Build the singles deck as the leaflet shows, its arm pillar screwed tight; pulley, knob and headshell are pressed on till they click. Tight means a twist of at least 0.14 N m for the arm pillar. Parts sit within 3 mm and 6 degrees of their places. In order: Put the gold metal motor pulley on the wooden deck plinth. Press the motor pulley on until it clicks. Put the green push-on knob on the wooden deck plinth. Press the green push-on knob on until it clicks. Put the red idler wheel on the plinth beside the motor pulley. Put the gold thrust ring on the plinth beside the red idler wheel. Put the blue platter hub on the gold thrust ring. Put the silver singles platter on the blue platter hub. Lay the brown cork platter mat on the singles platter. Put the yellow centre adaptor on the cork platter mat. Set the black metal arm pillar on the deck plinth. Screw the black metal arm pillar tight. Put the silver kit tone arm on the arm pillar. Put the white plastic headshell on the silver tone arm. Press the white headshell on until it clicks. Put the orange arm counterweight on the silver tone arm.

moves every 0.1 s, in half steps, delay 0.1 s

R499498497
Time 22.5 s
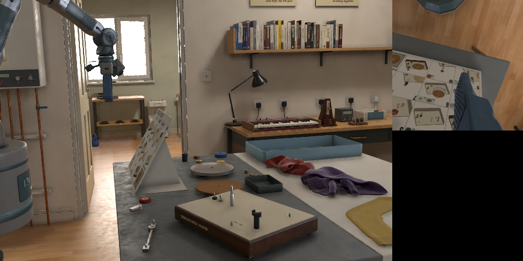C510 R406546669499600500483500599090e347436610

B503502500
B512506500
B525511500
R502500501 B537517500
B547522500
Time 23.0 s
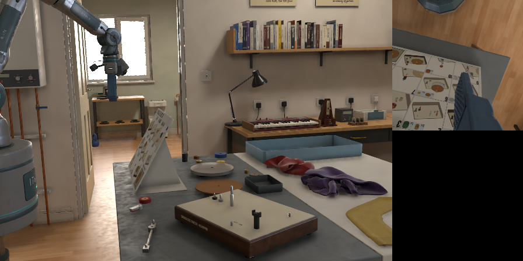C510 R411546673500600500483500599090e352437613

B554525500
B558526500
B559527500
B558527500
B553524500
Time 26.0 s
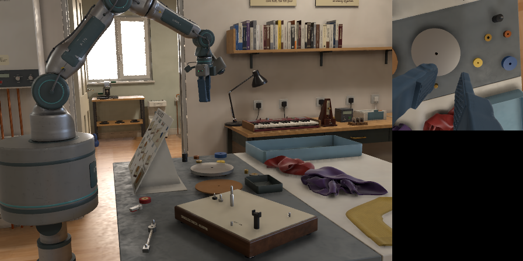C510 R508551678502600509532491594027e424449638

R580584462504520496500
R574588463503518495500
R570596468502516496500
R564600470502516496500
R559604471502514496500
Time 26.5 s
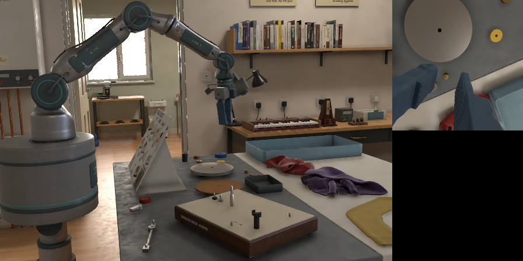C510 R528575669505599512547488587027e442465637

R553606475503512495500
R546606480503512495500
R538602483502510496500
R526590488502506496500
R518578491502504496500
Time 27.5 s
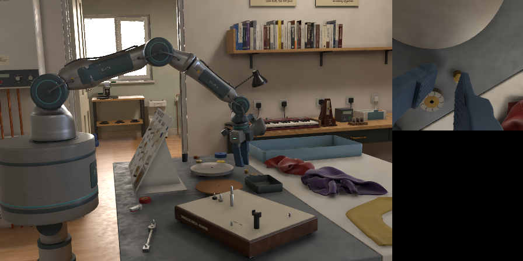C510 R544614662509599513557485581027e460497635

hold
R498498499
hold
hold
R496494498
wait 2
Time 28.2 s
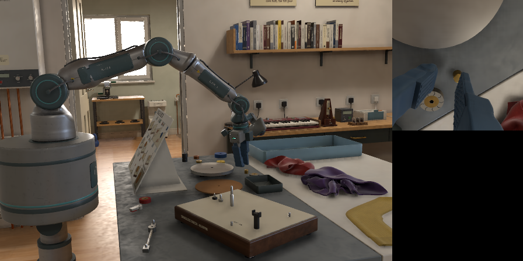C510 R543614662509599513557484581027e460497635

R498498499
hold
R502504501
R506512505
R511520510502500501500
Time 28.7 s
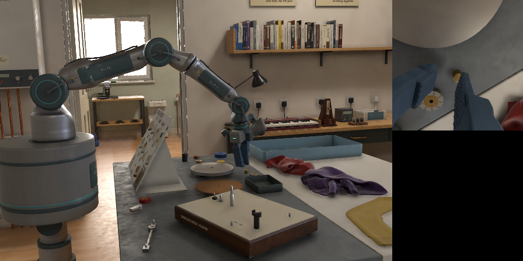C510 R544615662509599512557485581027e460497635

R514520512
R511522510
R505522507
R501520503
R500518500
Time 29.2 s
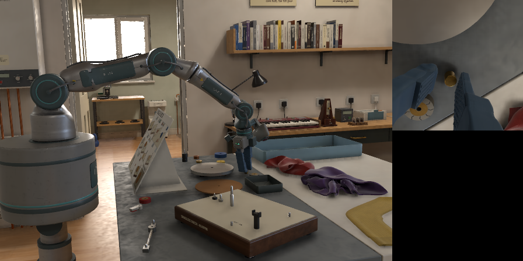C510 R547621665508599513557484581027e463506637

R500512500
R499508502
R497504501
hold
hold
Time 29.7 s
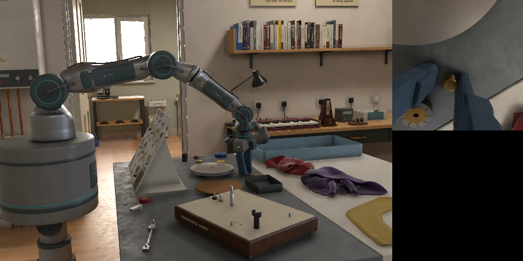C510 R547624665509599513557484581027e463509637

R497502501500500500482
hold
hold
hold
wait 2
R498494499
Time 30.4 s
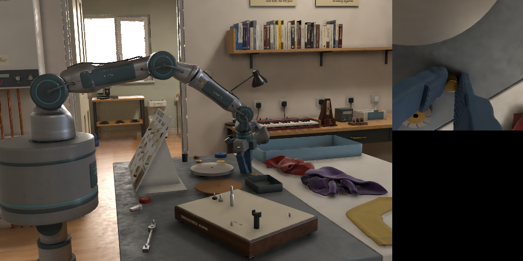C510 R547624665508599513557485581015e463509637

R498480499
R496458498
R496436498
R496440498
R498468499
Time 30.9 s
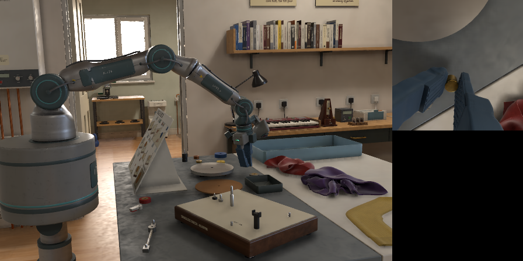C510 R547615665509599513557484581015e462503637

R498492499
hold
hold
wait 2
R496496498
hold
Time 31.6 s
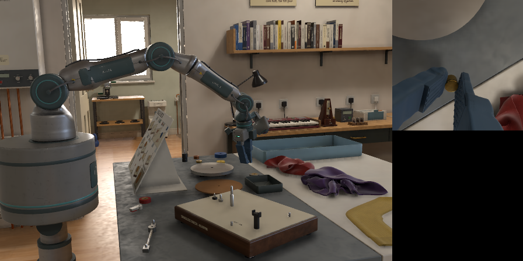C510 R547613665509599513557485581015e461501637

hold
hold
R494476490500490500500
R488456479500478500500
R482446460500464500500
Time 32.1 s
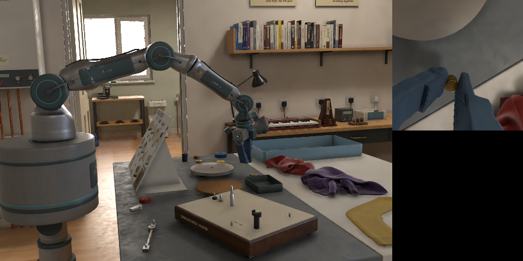C510 R547612664508599513555485582015e461500636

R474454445500454500500
R468462426499444502500
R463466412499436502500
R461470404499434502500
R457474403499434502500
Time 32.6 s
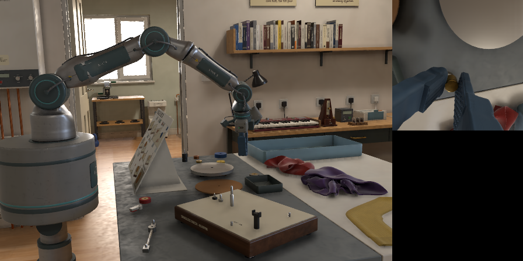C510 R540601649503599515515484598015e458487627

R456478400499434502500
R457482398498432504500
R456484395496432503500
R457486394497432501500
R453488392497434501500
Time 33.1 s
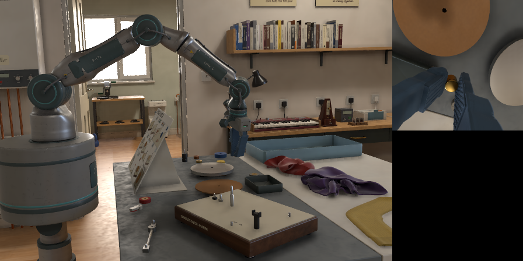C510 R530596623493599514456484589015e455479613

R454490390499434502500
R454494390497432501500
R455496388497432501500
R454496390497434501500
R455498388497434501500
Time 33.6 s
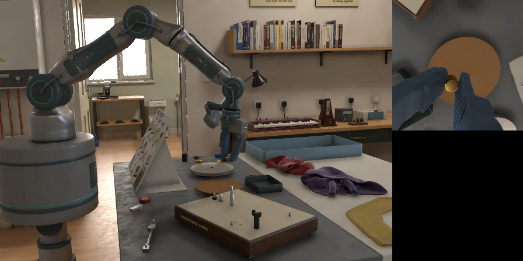C510 R518594594487599508413485548015e451473600

R455502388497432501500
R457504389496434500500
R457510394496436500500
R461514400497440501500
R467524414497448501500
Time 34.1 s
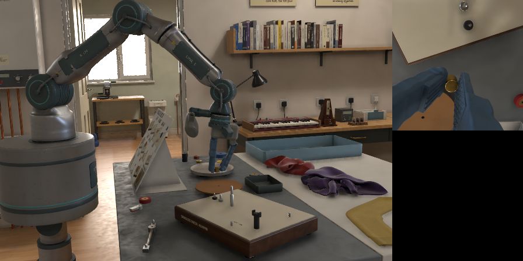C510 R507596566486599499401486491015e446471588

R474530431497458501500
R481532457497472501500
R489530477498484499500
R495520493
hold
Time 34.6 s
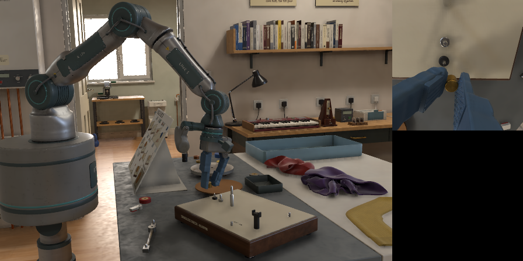C510 R501604550486599494410485459015e446474580

hold
R497496501
hold
hold
R498498504
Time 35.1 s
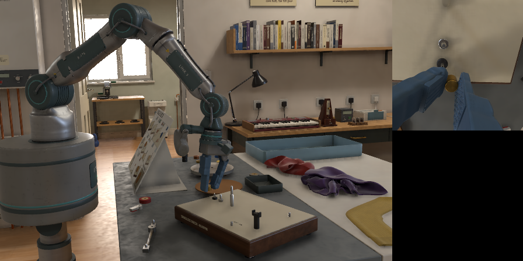C510 R501605549487599493410485459015e446475580

hold
hold
hold
R510498498
R521502495498498499500
R521504495
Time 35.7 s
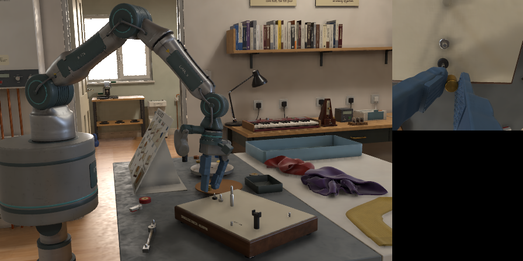C510 R502605550487599493410485459015e446475580

R513504496
R505502498
R498502499
R497502501
R497502501
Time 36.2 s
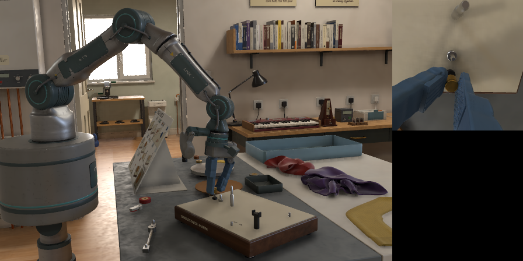C510 R505607548487599492410485458015e448478580

R497502501
R497502501
R497502501
hold
hold
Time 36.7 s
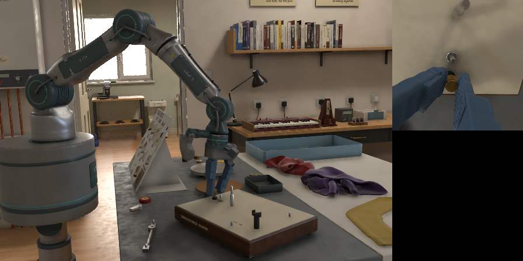C510 R505608548487599492410485458015e449479579

hold
R498500504
R498504504
R497506501
R497504501501500498510
R497500501501500498509
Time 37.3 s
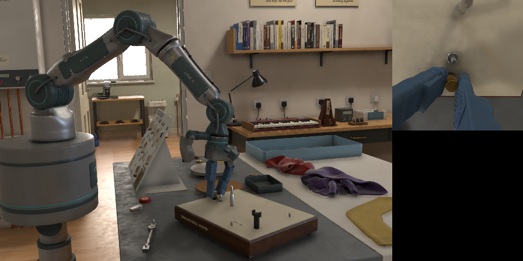C510 R505610548487599492410485458015e449480579

hold
hold
hold
R496496500
R494494499
R496480500
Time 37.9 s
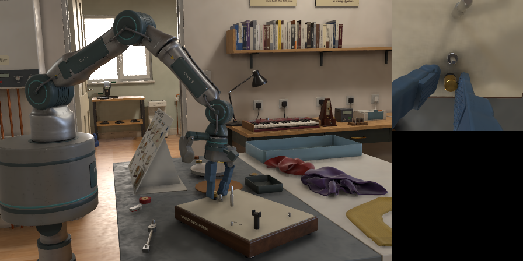C510 R505610548488599493410486458024e449480579

R496468503
R500468504
R503478504502500496500
R511486505505500489500
R514492507510500485500
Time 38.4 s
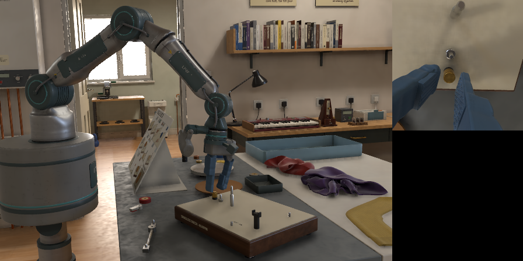C510 R505604548489599493410487458024e447476580

R513498509510500485500
R512500508507500486500
R506504505
R501504503
R497508501
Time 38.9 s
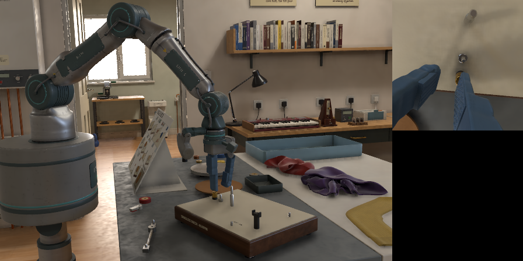C510 R509604550500600499409500458024e445474578

R497506501
hold
hold
R497508501
R497512501
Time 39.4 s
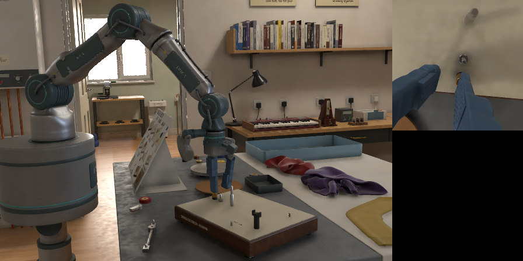C510 R509606550500600499409500458024e445475578

R497516501
R496520500
R497520501
R497518501
R497510501
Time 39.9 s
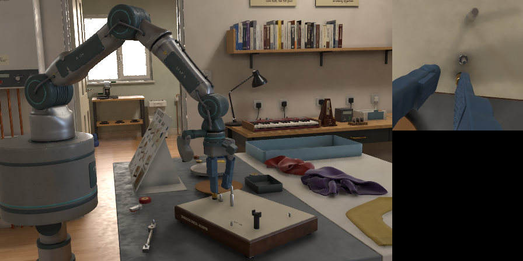C510 R509606550500600499409500458024e446476578

R497502501
R497500501
hold
hold
R497494501
R496484504
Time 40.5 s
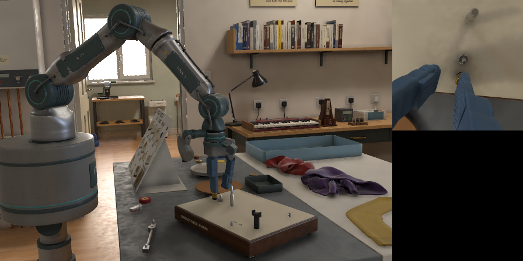C510 R509606550500600499409500458024e446476578

R491466527
R484448555498498499500
R482434581
R481428596496498498500
R480428606
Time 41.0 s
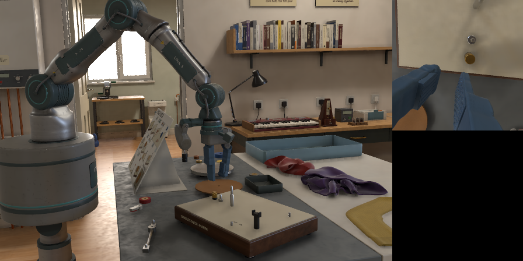C510 R507597559501600498410500457024e441466585

R480432611497500501513
R481436614497500501500
R482438616
R481442618498500499500
R483444619498500499500
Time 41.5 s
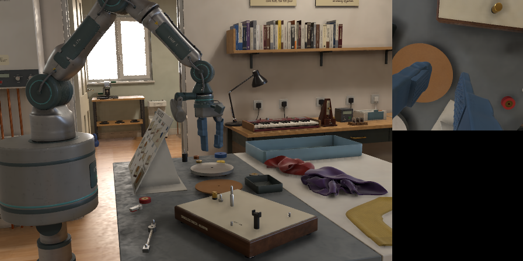C510 R502580587502600495410499457037e431451602

R482448621498502499500
R481450623
R481456623497502501500
R481458623497502501500
R482462625498502499500
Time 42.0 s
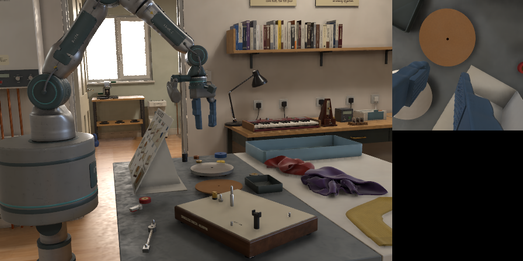C510 R498567618503600492409499458037e422444618

R480464624498504499500
R478470625
R477474627500504500500
R475480626498506499500
R472486627498506499500
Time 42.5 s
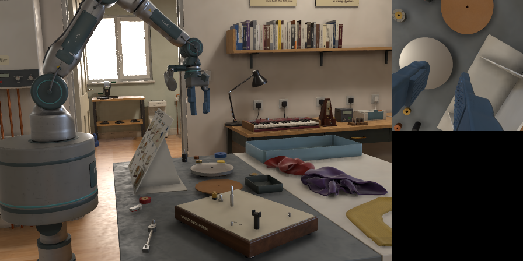C510 R494559651503599488408498461037e417442631

R471492626498506499500
R469496625498506499500
R465504623498506499500
R462512622500506500500
R457522617500508500500
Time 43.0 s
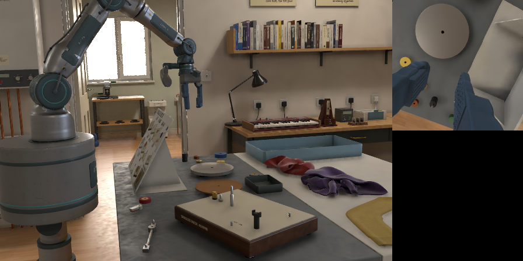C510 R486557684503599484406498466037e416446647

R454532611497508501500
R447546606497508501500
R443558597498510499500
R438570583498510499500
R434582570498508499500
